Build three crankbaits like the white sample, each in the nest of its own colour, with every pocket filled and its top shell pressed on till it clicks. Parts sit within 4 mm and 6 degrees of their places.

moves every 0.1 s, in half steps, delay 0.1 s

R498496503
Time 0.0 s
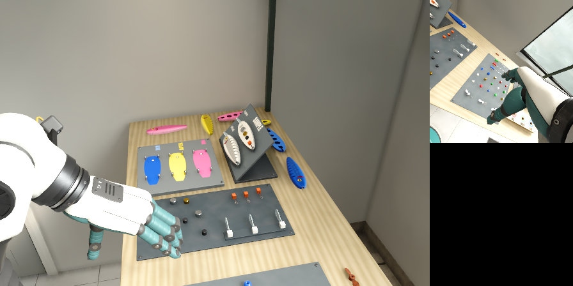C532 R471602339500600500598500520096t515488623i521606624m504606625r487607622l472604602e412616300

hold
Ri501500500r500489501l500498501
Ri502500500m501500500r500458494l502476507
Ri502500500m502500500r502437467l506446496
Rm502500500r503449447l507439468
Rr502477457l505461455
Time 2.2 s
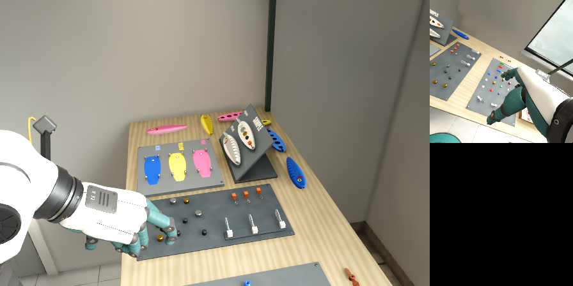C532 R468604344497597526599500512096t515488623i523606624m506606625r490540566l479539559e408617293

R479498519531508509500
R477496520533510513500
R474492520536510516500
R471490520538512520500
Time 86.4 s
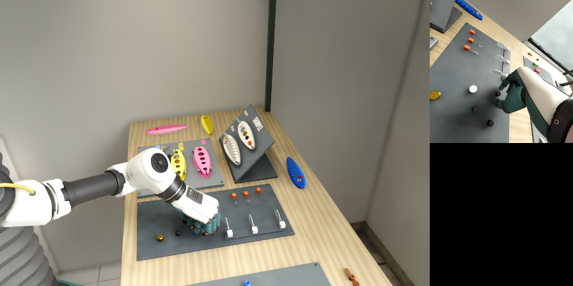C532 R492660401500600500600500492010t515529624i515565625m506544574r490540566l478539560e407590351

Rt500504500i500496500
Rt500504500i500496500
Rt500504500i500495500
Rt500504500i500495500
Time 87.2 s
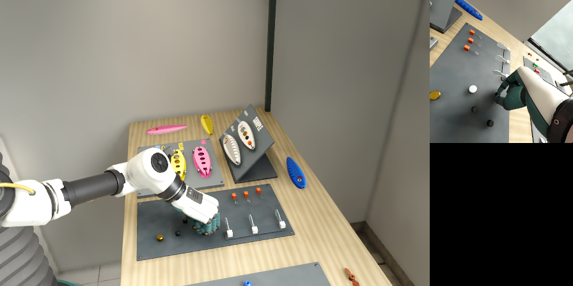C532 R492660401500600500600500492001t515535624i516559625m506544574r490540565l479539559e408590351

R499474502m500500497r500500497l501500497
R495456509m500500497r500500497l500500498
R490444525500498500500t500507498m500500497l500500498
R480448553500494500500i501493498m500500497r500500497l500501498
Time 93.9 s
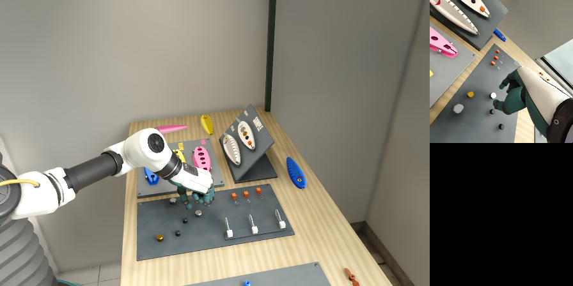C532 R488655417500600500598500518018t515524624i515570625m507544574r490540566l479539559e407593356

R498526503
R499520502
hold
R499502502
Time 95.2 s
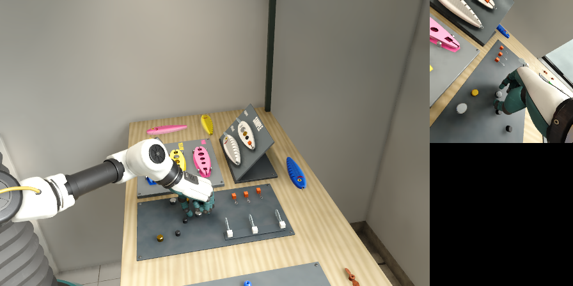C532 R488660418500600500598500518018t515524624i515570625m507544574r490540566l479539559e405596359

hold
R499498502t500505500i500495500
hold
R499498502t500505500i500495500
Rt500505500i500495500
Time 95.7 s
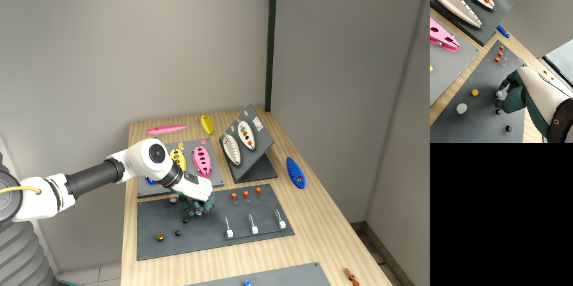C532 R488660418500600500598500518012t515528624i515565625m507544574r490540566l479539559e405596359

Rt500504500i500495500
Rt500504500i500495500
Rt500501500i500499500
Rt501505498i501495498m500500499r500500499l500500499
Rt501507497i501493497m500500497r500500497l501500497
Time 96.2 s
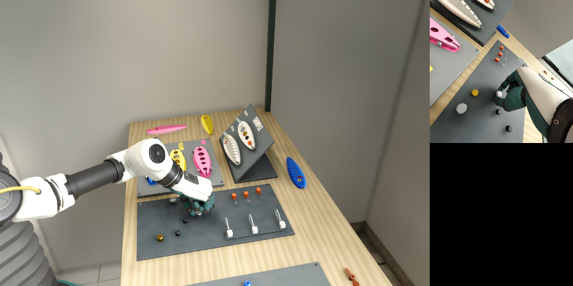C532 R488660418500600500598500518006t515532625i515562626m507544574r490540566l479539559e405596359

Ri501493498
Rt500508498i501493498m500500497r500500497l501501497
Rm500500497r500500497l500500497
R499488502m500500497
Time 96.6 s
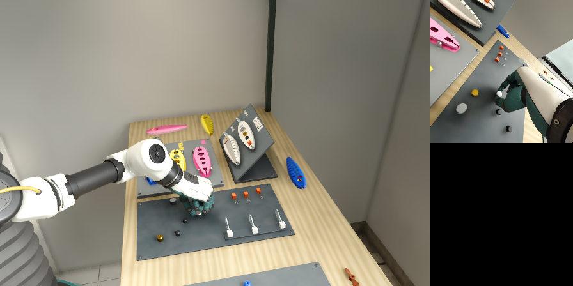C532 R488660418500600500598500518005t515533624i515561625m507544571r490540562l479539556e405596359

R499474502m500500497r500500497l500501498
R499456507
R499440520m500500497r500501498l500501499
R498444547
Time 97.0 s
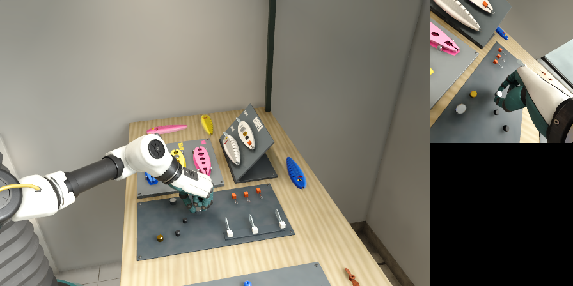C532 R488656418500600500598500518005t515533624i515561625m507544568r490540559l479540553e406594357

R499464581m500500497l500501499
R498486606t501507498r499501499
R497496616
R497496616
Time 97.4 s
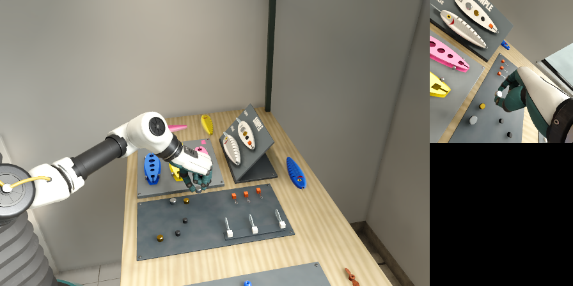C532 R487648434500600500598500518005t515533624i515561625m507544565r490541558l478541552e405603376

R499498614
R500496612501498498500
R498498611
R498496611
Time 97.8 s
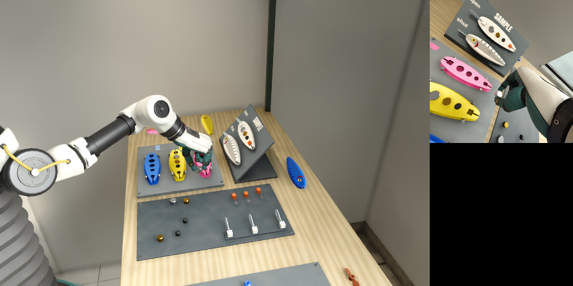C532 R487648454499600500598501518005t515533624i515561625m507544565r490542558l478541552e403606396

R497496613
R497502600
R497514574
R498516544
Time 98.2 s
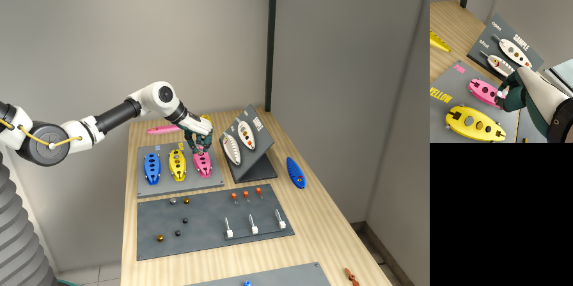C532 R487649478500600500598500519005t515533624i515561625m507544565r490542558l478541552e402602422

R498508519
hold
hold
hold
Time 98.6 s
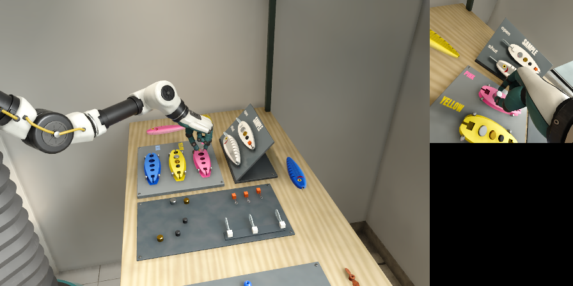C532 R487651482500600500598500519005t515533624i515561625m507544565r490542558l478541552e402600424

hold
hold
R496496499
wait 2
R497496498
hold
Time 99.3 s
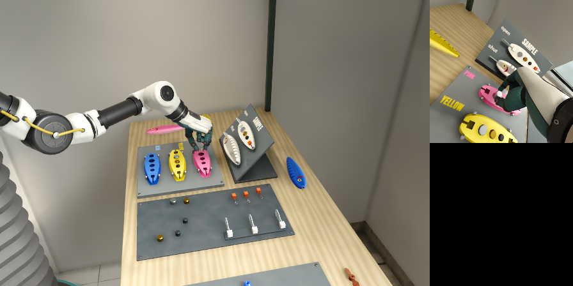C532 R487651482500600501598500519005t515533624i515561625m507544565r490542558l478541552e401601424

hold
R497502500
R497510500498500499500
R497514500
R497510500
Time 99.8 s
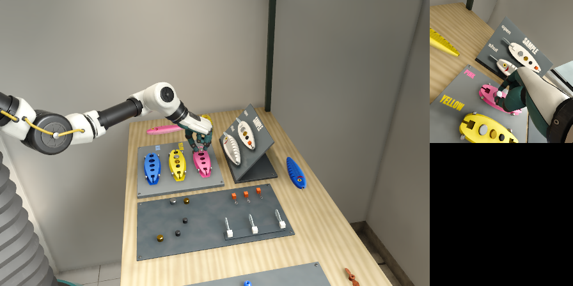C532 R487653482500600500598500519005t515533624i515561625m507544565r490542558l478541552e401601424

hold
hold
hold
Rt501503499i501496499
Rt499500500i500499500
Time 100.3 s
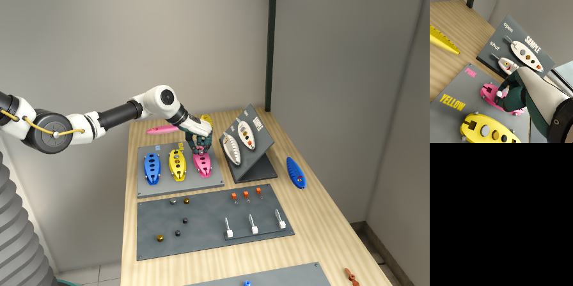C532 R487655482500600500598500519005t515532624i516561625m507544565r490542558l478541552e401601425

Rt500498500i500502500
Rt500496500i500504500
Rt500496500i499505500
Rm500500502r500500501l500500501
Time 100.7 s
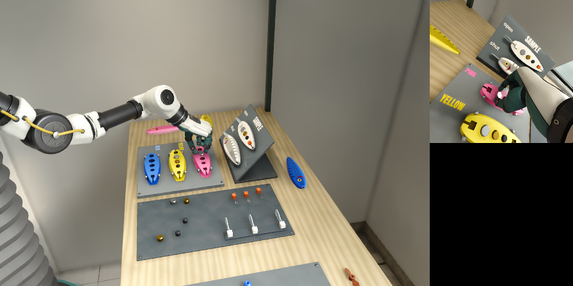C532 R487655482500600500598500519011t515529624i515565625m507544564r490542558l478541552e401601425

Rt500498500r500499504l500500503
Rt500498500i500501500m500497505r500499504l500500503
Ri500501500m500497505r500500504l501498505
Rr500501503l501498503
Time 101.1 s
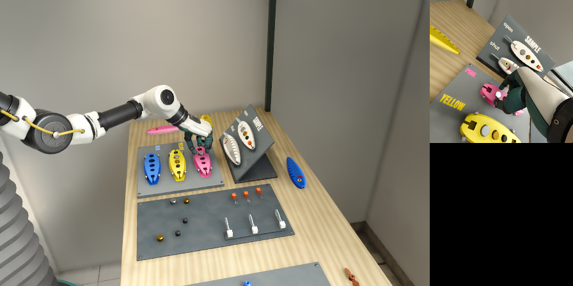C532 R487655482500600500598500519013t515527624i515567625m507542568r490541562l478541555e401601425

R498488499m499500502r500500502l501499503
R498474499m499501502r500500502
R496464486500496500500
R492468465500490500500m500501502l500500501
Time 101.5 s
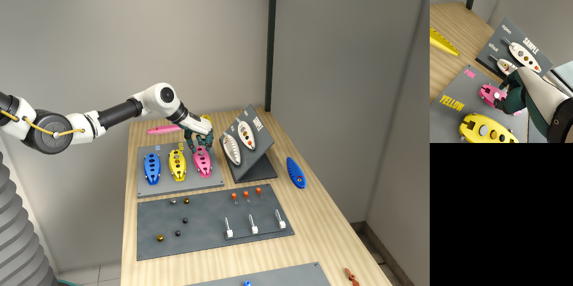C532 R487652482500600500598500519014t515526624i515568626m506542571r490541565l479539559e401601424

R489480437500482500500r500499501
R486490412500476500500
R481496398499472502500m500501501
R481496395500470500500m500501501
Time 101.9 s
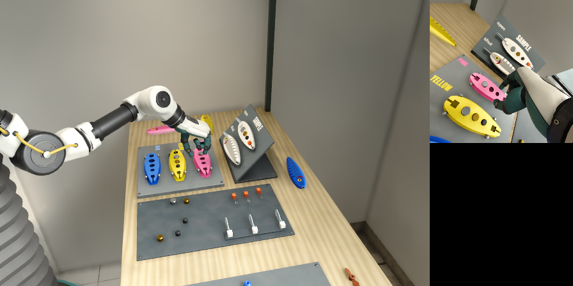C532 R485649468501600500595500531015t515526624i515568626m506542573r490540566l478539559e401606410

R483496397500470500500m500501501
R481496398500470500500m500501501
R481498398499470502500
R483498399500472503500
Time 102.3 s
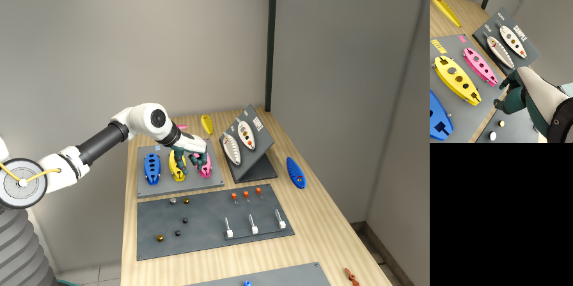C532 R482649445501600499585500553015t515526624i515568626m506543574r490540566l478539560e405603374

R484498411502474501500
R488496429502480501500
R489498456500486500500
hold
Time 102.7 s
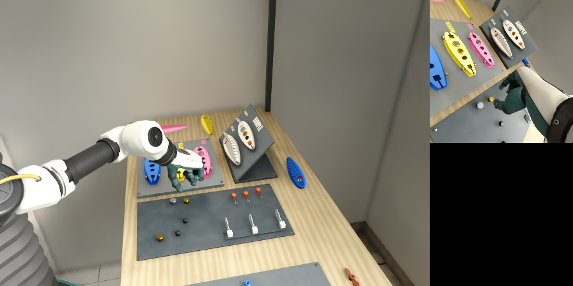C532 R479649430500600500576500565015t515526624i515568626m506544574r490540566l478539560e410588352

R497498498
R500496503
hold
hold
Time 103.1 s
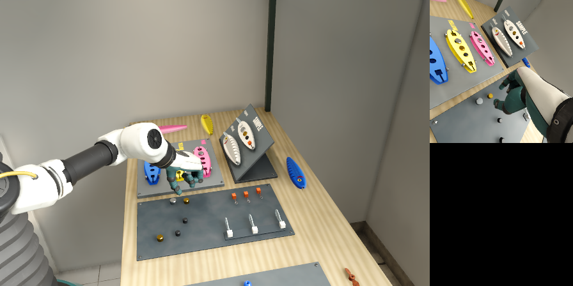C532 R479649429500600500576500565015t515526624i515568626m506544574r490540566l478539560e410587351

hold
R499498502
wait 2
R498518503
R495536506
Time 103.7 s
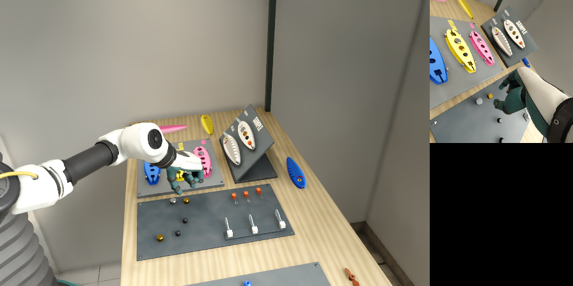C532 R479650429500600500576500565015t515526624i515568626m506544574r490540566l478539560e410588352

R494542508
R497532508
R498526503
R499520502500500500500
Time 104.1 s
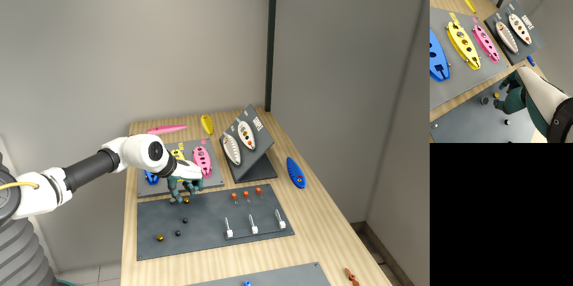C532 R479658430500600500576500565015t515526624i515568626m506544574r490540566l478539560e405595357

R497512500
hold
hold
Rt500504500i500494500
hold
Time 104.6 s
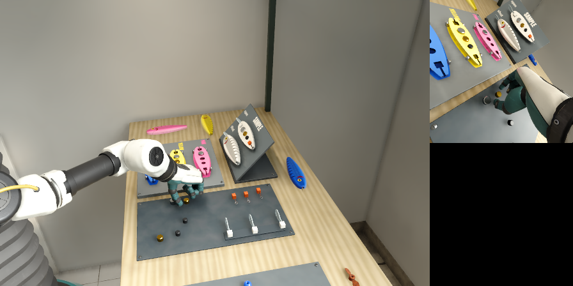C532 R479660430500600500576500565015t515526624i515568626m506544574r490540566l478539560e405596358

Rt500504500i500494500
Rt501504500i501494500
Rt500503500i501494500
Rt500503500i501494500
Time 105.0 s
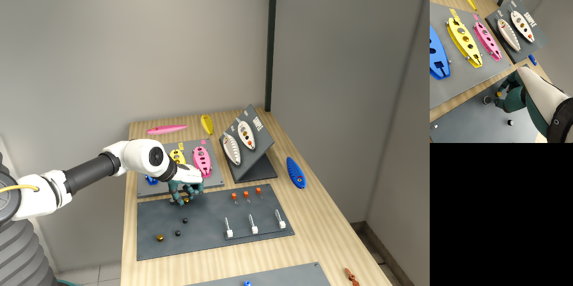C532 R479660430500600500576500565007t515531624i515561626m506544574r490540566l478539560e405596358

Rt500499500i500498499
Rt501504499i501494498m500500499r500500499l500500499
R499496502t501508498i501493497m500500497r500500497l501500497
R499482502
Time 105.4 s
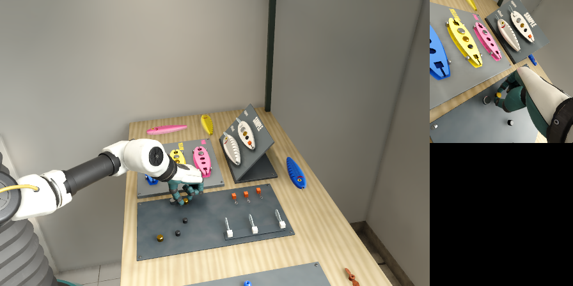C532 R479660430500600500576500565005t515531624i516557625m506544574r490540565l478539559e405596358

R499464504500502500500t501508498m500500497r500500497
R502448517500506500500m500500497r500500497l500500498
R508442537500512500500m500500497l500500498
R516456569500522500500m500500497r500500497l500501498
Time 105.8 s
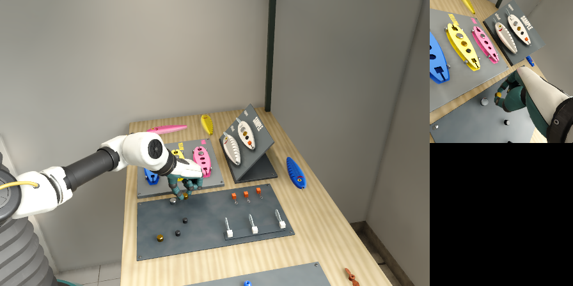C532 R479654431500600500577500564004t515532624i516557625m506544570r490540562l479539556e407594356

R521480599500532500500
R523496618500538500500m500500497r500501498l500501498
R524498621498538499500
R525498620498538499500
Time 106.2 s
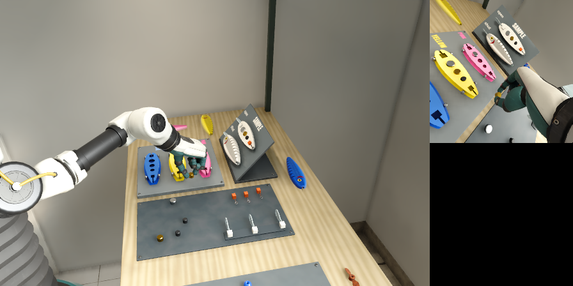C532 R483649451500600501589500545004t515532624i516557625m507544566r490540559l478541553e403606388

R523500616498538499500m500500498r500501499l500501499
R518506596500532500500
R511514570500522500500
R504512537500512497500
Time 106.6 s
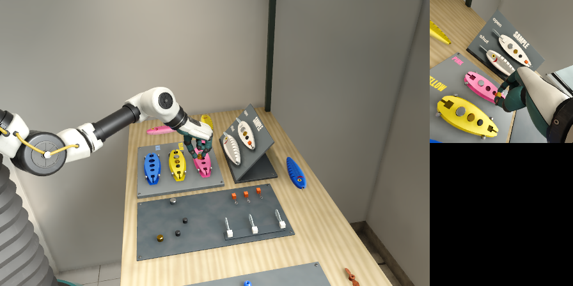C532 R488650472499600500597501523004t515532624i516557625m507544564r490541558l478542552e402603416

R500504513
hold
R498496499500500500500
hold
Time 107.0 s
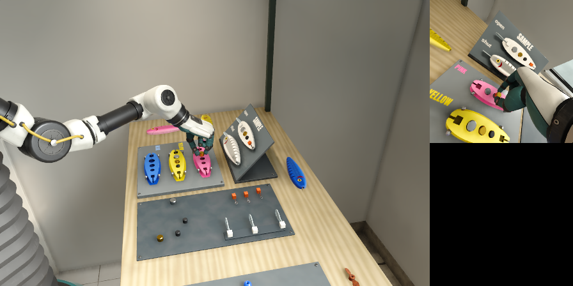C532 R488652475500600500598500519004t515532624i516557625m507544564r490541558l478542552e402603418

R497496500
R497500500
R498508499
R500512500
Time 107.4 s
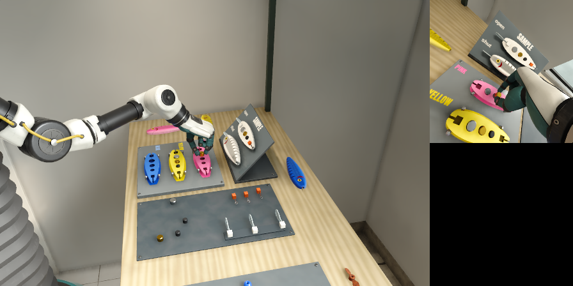C532 R488652475500600500598500519004t515532624i516557625m507544564r490541558l478542552e402602419

R500512500
R499506502
hold
hold
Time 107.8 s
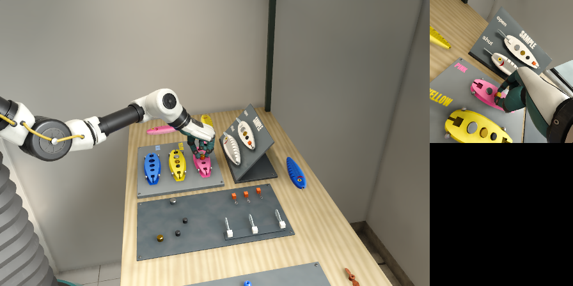C532 R489655475500600500598500519004t515532624i516557625m507544564r490541558l478542552e402602419

hold
hold
R496496499
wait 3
Rt500504499i500497499
Rt500499500i500499500
Rt500498500i500502500
Rt500496500i499504500
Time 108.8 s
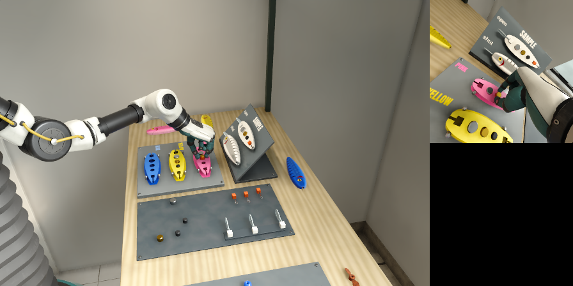C532 R488655475500600500598500519005t515531624i516558625m507544564r490541558l478542552e402602419

Rt500495500i499508500m500500502r500500502l500500501
Rt500497500l501498503
Rt500499500i499507500m500499507r500499506l500499502
Rt500501500m500500505l501498504
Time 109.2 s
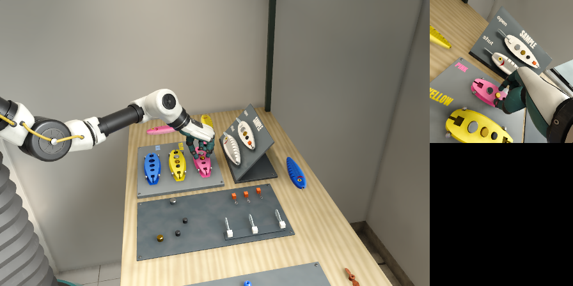C532 R488655476500600500598500519013t515526624i515564625m507544566r490541559l478541554e402602419

R498488499i500502500m500500504r500499505
R498472499i500499500m499500502r500500502l501499503
R496464486m499500502r500500502l500500502
R490466464i500498500m500500502l500500502
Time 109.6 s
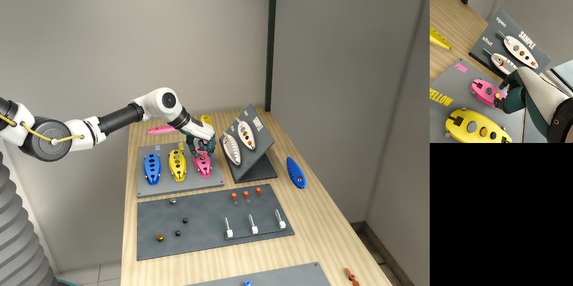C532 R488653475500600500598500519014t515527624i515568625m507544571r490540565l479539558e402602419

R486478435m500500502
R483488412m500500502
R481496398
R480498394500502500500
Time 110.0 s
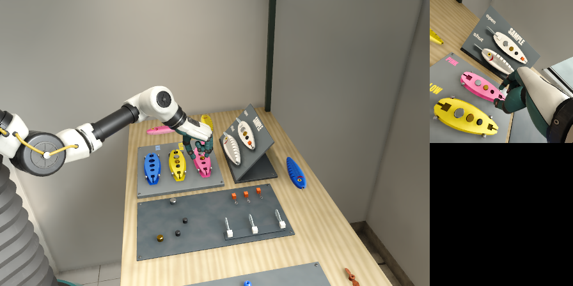C532 R487649464500600500598500519013t515527624i515567625m506543573r490540566l479539559e401606406

R480496394
R481496395
R481498395
R481498395
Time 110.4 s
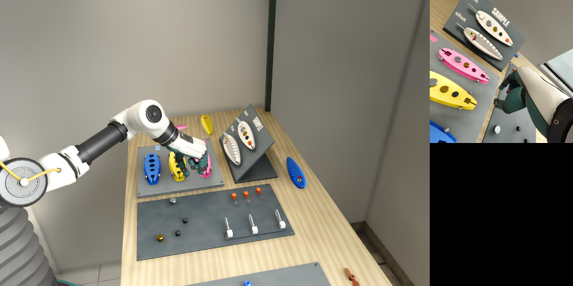C532 R483649440500600500598500518013t515527624i515567625m506543574r490540566l479539559e402605374

R480498397
R481498398
R483498409
R486496430
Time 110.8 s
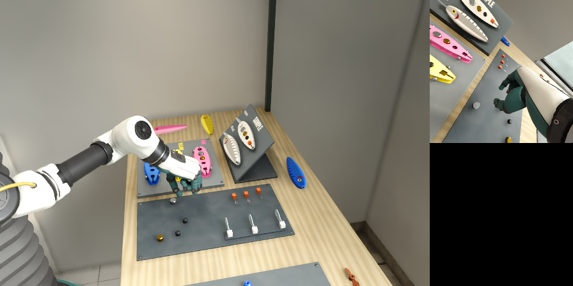C532 R480649422501600500598499518013t515527624i515567625m506543574r490540566l479539559e405593354

R491496457
R495498481
hold
hold
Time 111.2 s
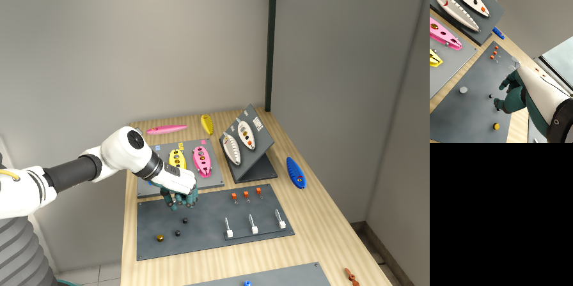C532 R478649412500600500598500518013t515527624i515567625m506543574r490540566l479539559e410578342

hold
hold
hold
R500498503
hold
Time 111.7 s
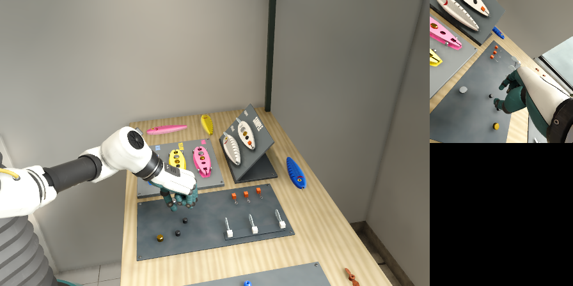C532 R478649412500600500598500518013t515527624i515567625m506543574r490540566l479539559e410578342

hold
hold
R496516505
R494534508
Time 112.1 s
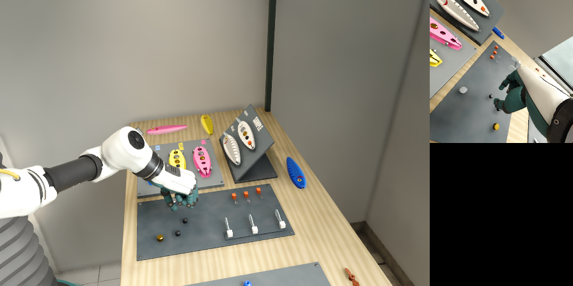C532 R478650412500600500598500518013t515527624i515567625m506543574r490540566l479539559e409580343

R493542509
R494534508
R496528505
R499522502
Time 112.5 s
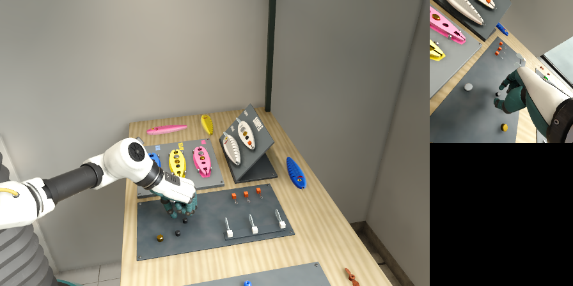C532 R477658413500600500598500518013t515527624i515567625m506543574r490540566l479539559e402591348

R499512502
hold
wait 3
Rt500505500i500495500
hold
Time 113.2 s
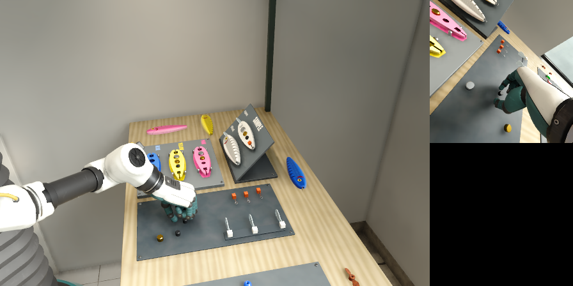C532 R477660413500600500598500518012t515528624i515566625m506543574r490540566l479539559e401592349

Ri500495500
Rt500504500i501494500
Rt500504500i501495500
Rt500504500i501494500
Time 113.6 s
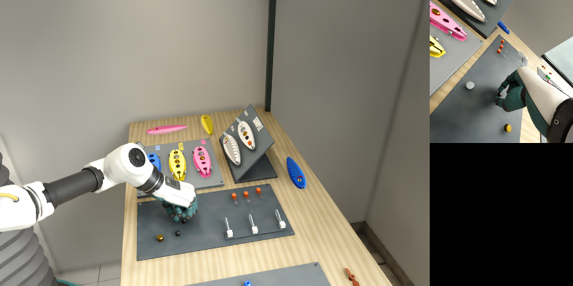C532 R477660413500600500598500518003t515533624i516559626m506543574r490540566l479539559e401592349

Rt500504500i500494500
Rt500504500i500494500
Rt500504500i501495499
Rt500504500
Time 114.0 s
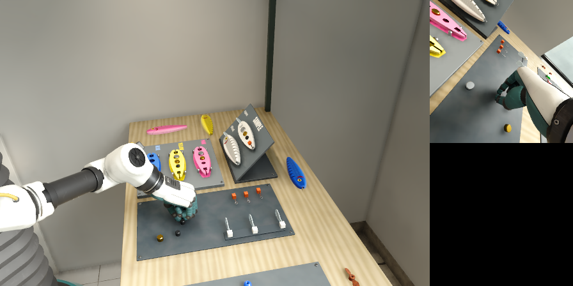C532 R477660413500600500598500518000t515538624i516553626m506543574r490540566l479539559e401592349

Rt500505500
Rt500504499i500496499r500500499
R499494502t500507497i501491497m500500497r500500497l500500498
R499482502t501507497l501500497
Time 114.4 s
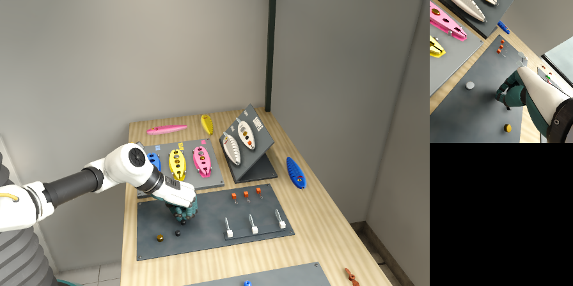C532 R477660413500600500598500518000t515541625i517553626m506543574r490540566l479539559e401592349

R499466504m500500497r500500497
R503450518m500500497r500500497l501501497
R508444537m500500497r500500497
R515458571t501504499i501495499m500500497r500500497l500500498
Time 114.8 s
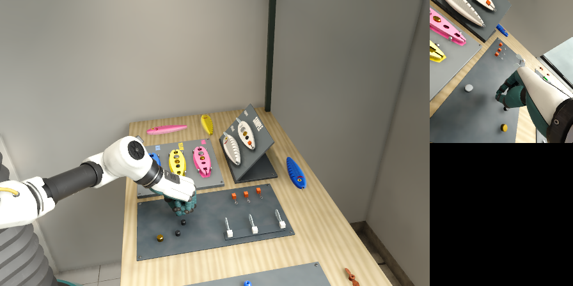C532 R478654414500600500598500518000t515540624i517551625m506543570r490540562l479539556e404588347

R521480599i501496499m500501498r500501498l500501499
R523496618t500504499
R525498620r499501500
R523498618t500504498m500500501l500500501
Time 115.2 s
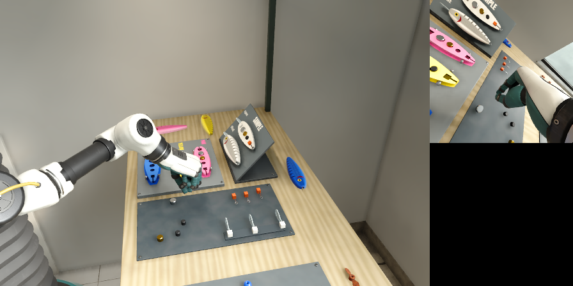C532 R482649434500600500598500518000t515540625i517551625m506544567r490541559l479541554e402604373

R523498616
R523498616r500500501
R523496613
R518504596i500497499
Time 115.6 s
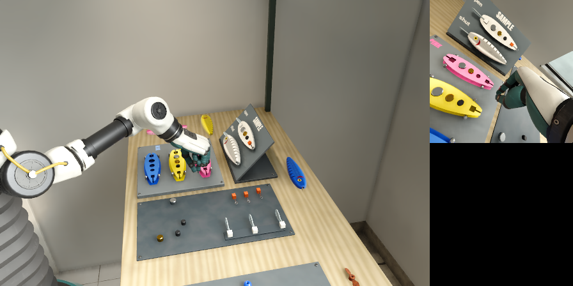C532 R486650454500600500598500518000t515539624i517550625m506544568r490541560l479541555e402607396

R514510570t500504499
R505510535
R501500511i501497499
hold
